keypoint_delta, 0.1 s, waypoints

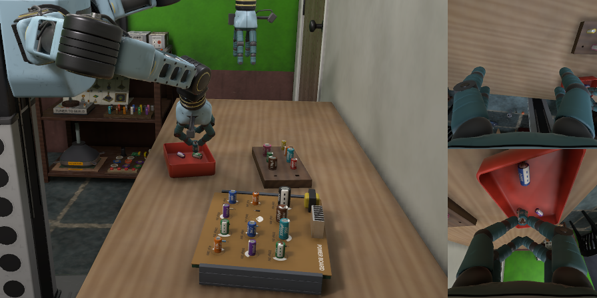R -64 399 1177, 2 82 58, -100 0 3, 10, tips 19 -13 131, 19 14 130, -19 5 127, -19 -5 127. L 64 248 1476, 0 100 0, 8 0 -100, 112, tips 19 66 131, 19 -66 131, -19 -66 131, -19 66 131. Base. Camera 480, 1 35 94, 100 -2 0

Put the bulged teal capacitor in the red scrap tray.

R500524500490500500510500500t500516493i501475487m500486492r500514492 L500500500 B500499500
